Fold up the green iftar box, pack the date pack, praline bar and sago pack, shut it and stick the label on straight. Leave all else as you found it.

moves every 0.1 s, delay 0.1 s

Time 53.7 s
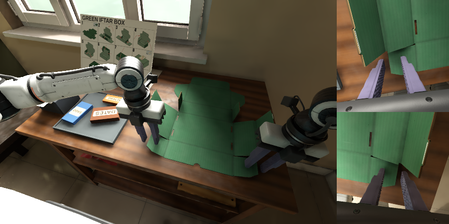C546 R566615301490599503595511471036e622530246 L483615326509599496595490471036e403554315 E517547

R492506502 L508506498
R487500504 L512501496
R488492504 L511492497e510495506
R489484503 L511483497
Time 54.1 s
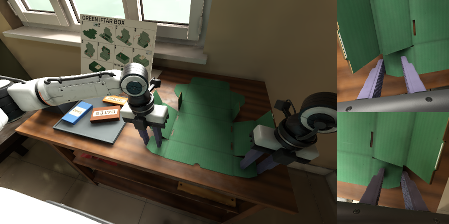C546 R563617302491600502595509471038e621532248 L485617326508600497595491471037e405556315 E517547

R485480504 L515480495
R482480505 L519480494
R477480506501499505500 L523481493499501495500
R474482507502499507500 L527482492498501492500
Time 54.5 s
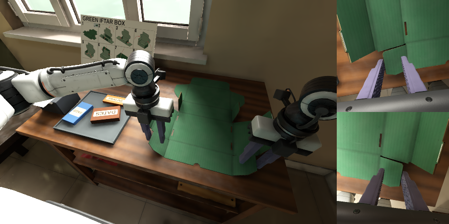C546 R559609304492600502595509471037e619528251 L489609325508600497595492471037e410552319 E517547

R477487507503500509500 L524487493497500490500
R477491506503500512500e503502496 L523491493497500489500
R478496506503500513500 L522496494496500488500
R478500507504500513500 L523500494496500486500
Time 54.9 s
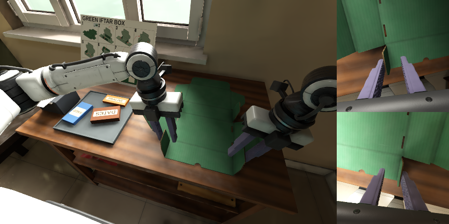C546 R549604306478597506593523472036e618528252 L500604322521597493593478471036e412553319 E517547

R478504507504500514500 L521504494496500486500
R480507505504500514500 L520507494496500486500
R482511505504500513500 L519512495496500487500
R483516505503500511500 L517516495497500489500
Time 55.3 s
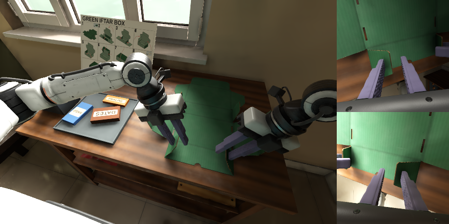C546 R540606309459590512587543474036e620534250 L509606319541590487587457474036e409558316 E517547

R487521504502500507500 L513521496499500493500
R491522502 L509522497
R495515501 L505515498
R498505500501501499500 L501504500501499501500
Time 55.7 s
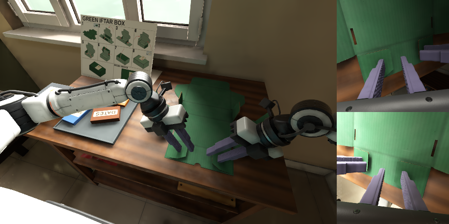C546 R535614311452586515583550475036e620541250 L514614318548587486583450474036e408565314 E517547

R502495499504503495500 L498495501506496502500
R506485498508506491500e503480497 L494485502511494504500
R508483498507506489500 L492482502512495505500
R507488498505504490500 L493488502509497506500
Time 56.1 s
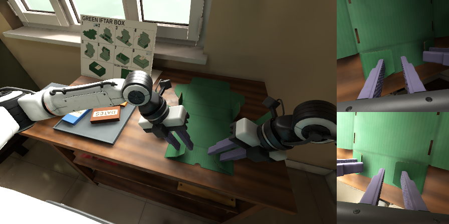C546 R537610310462589524586544474036e621537249 L512610318545589498586457474036e408563314 E517547

R506493499503502491500 L493494502507498506500
R507493499503502491500 L493494502507498506500
R508495498503502491500 L492495502507498506500
R508497497503501491500 L492497502507498507500
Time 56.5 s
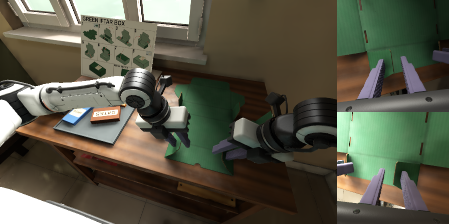C546 R540607309476592530590533472036e620531251 L509607319537592511590467472036e410559317 E517547

R509498497503501491500 L491498503508498507500
R510498497503502491500 L491498503508499506500
R510500497503502491500 L490500503508499505500e505493504
R510502497504501491500 L489502503508499505500
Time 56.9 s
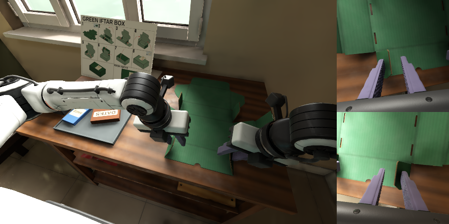C546 R544606308489593534593521472036e618528253 L505606320528593523594479471036e414557318 E517547

R510504497504501491500 L489503503508499505500
R511505497505501491486 L490504503509499506486
R513509497505501488500e491498512 L488509505511499508500
R515511498506501486464e486499517 L487511505512499508464
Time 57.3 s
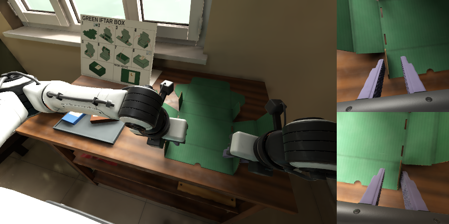C546 R548606307501592540595512471036e616527256 L501607321521592534595489471036e415555320 E517547

R509507499506500490500 L491508504510499505500
R502502499505500496500 L497502501507500501500
L499502500
hold
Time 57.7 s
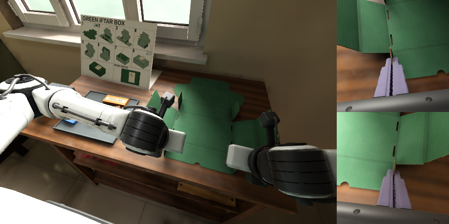C546 R551609306514587548596501471002e612527261 L498609323515587548596500471002e419557320 E517547

hold
R501500502494500502500 L500501503494500502500
R502498503488500503500 L501499504488500504500
R503496506485500504500 L502496506485500505500
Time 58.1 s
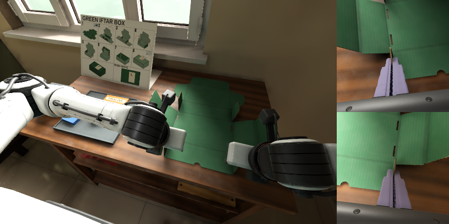C546 R552609307512590543596501471002e613527260 L498609323513590542596499471002e419556320 E517547

R502495506483500505500 L502495507483500505500
R502496507481500505500 L501496508481499505500
R502496507481500505500 L501497508481499505500
R502497507481500505500 L502498508481500505500
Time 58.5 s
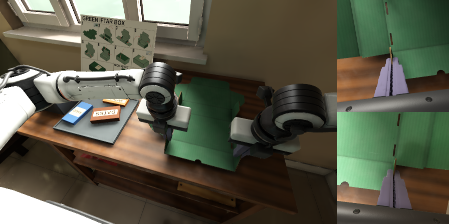C546 R553607310505598518596501471002e613524260 L499607326506598517596499471002e420553322 E517547

R502498507481500505500 L502499508481500506500
R502499508481500505500 L502500508482500506500
R503500508482500505500 L502500508482500506500e521491505
R503500508482500505500 L502501508482500505500e522488505
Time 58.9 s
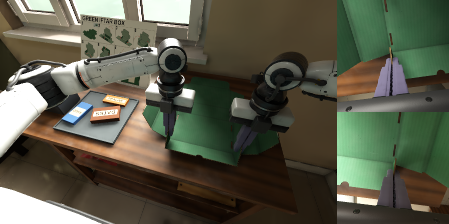C546 R554606313496599489596501471002e608526265 L500606329498599489596499471002e427552323 E517547

R503500508482500505500 L502501508482500505500e524487504
R502502508482500504500 L502502508482500506500e530487503
R502502508482500504500 L502503509482500506500e536489501
R503503508483500504500 L502503509483499505500e538495498
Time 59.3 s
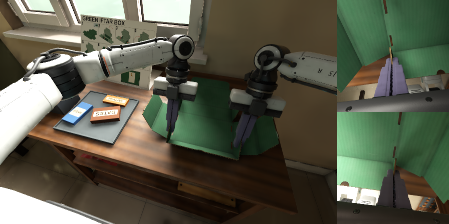C546 R555606316488592462596500471002e598532274 L501607333489592462596499471002e439546325 E517547

R503503508485500504524 L502504508485499504524
R501502504494500502500 L501502504494500502500
R500501498506500498500 L499501499507500499500e482490503
R501499500515500495500 L500499500515499496500
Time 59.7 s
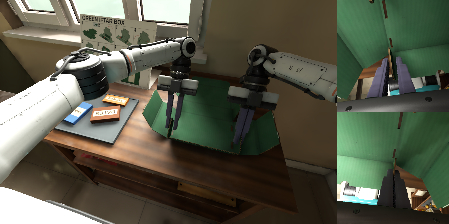C546 R555607318484584448596501471010e584538282 L501607334485584448596499471025e453546323 E517547

R505495516518500495500 L508498514514497491500
R509494531518500496500 L519499524513496487500
R511492536518501495500 L530499513513496486500
R510489535518501495500 L538498496513496486500
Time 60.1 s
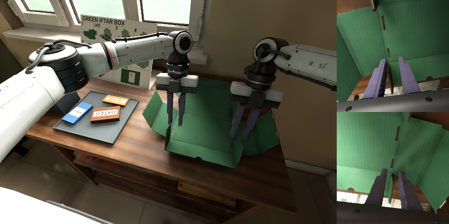C546 R558605326491595471596500471026e593532277 L507607340500594466596491474026e443542325 E517547

R509485533518500495500 L541499487512496486500
R509483533517500495500 L541502485512496485474
R509482533517500495500 L539504484512496485500
R509483532518499495500e505484494 L538507482512496486500
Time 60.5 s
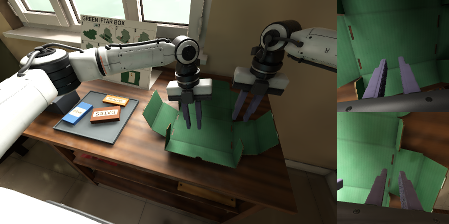C546 R562599341499600496596500471026e595526276 L524607335522596485594475476026e437544325 E517547

R509487533518500495500 L537509480512496486500
R510492534516500496474 L537508480512496485500
R510497535513500497500 L537508481512496485500e505512498
R510500536509500498500 L533507483511497487500e509511498
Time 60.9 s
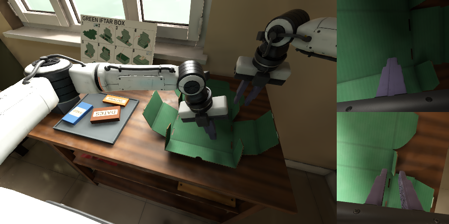C546 R566594355506598521596500471026e596521274 L541611326543590504588459476000e436548325 E517547

R510503536 L519504489e506507499
R509507533 L506501497501499497500
R507517525
R506522516501500499500 L499500501500500500500
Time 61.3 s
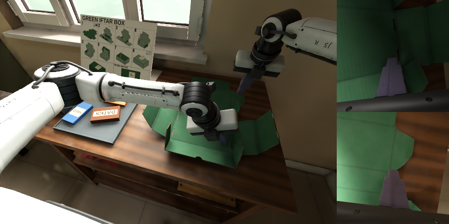C546 R571595370507596526596501471000e588525279 L548612322551585511585453475000e439551324 E517547

R504514508
R501504502
hold
hold
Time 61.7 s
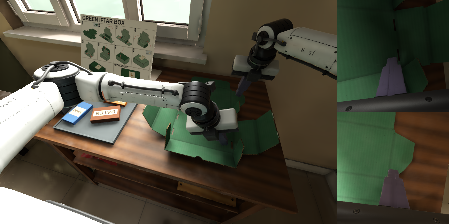C546 R572601373508596526596500471000e584530282 L547612322551585511585453475000e439551324 E517547

R500522497 L501509500
R500540494 L501516500
R500532495 L502518500
R500509497 L502513500
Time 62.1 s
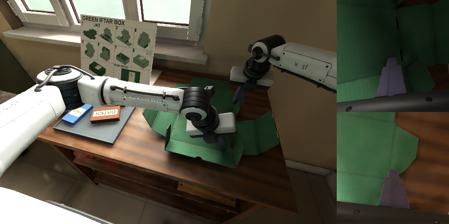C546 R572611371508596526596500471000e585533281 L548616322551585511585453475000e439553323 E517547

R498496494 L500510499
R497492491
R497490489
R497487489
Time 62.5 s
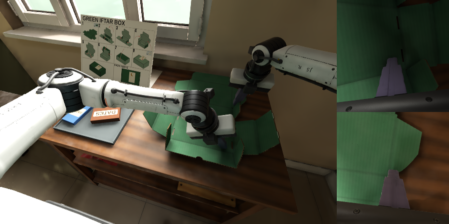C546 R571609369508596527596500471000e588533280 L548617323552585512584452475000e439555323 E517547

R497485487
R494484483
R494486479
R493488477
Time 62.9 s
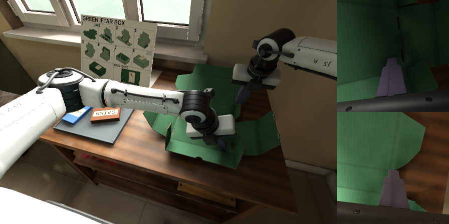C546 R570601364508596528596500471000e593528277 L548617322552585511584452475000e439555323 E517547

R492495474
R492501473
R491504472
R491507473
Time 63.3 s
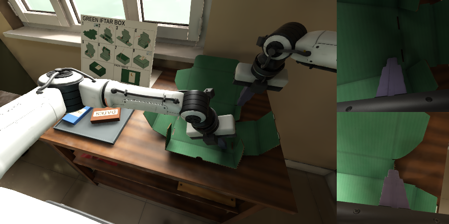C546 R567597355508595529596500471000e599523273 L548617322552585511584452475000e439555324 E517547

R491511475
R492513479496500501500
R494516483492500502500e498501502
R497517488488500503500e494505506
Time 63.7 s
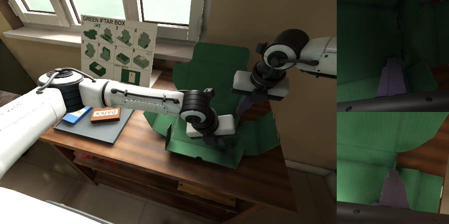C546 R563598345508596526596500471000e603521269 L548617323552585512584452475000e439555324 E517547

R499514494491500503500
hold
hold
hold
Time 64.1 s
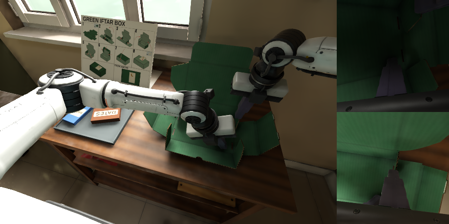C546 R562600343505598517596501471000e602522271 L548617323552585512584452475000e439555324 E517547

R501510497
R499510493
R499511491
R499511491
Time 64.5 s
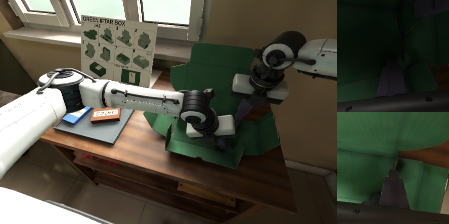C546 R561601341505598518596501471000e602522270 L548617323552585512584452475000e439555324 E517547

R500510494
hold
hold
hold
